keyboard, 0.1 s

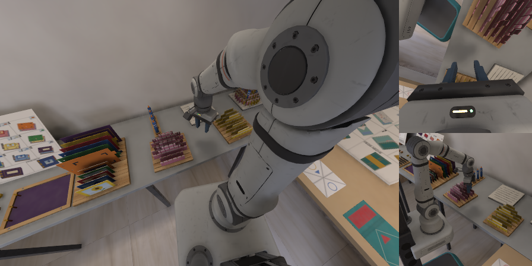R 14 487 406, 1 100 1, -82 0 58, 40. Camera 1482, 0 79 61, 100 0 0

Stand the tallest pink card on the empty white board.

> a21 f3 s3 e4 x12
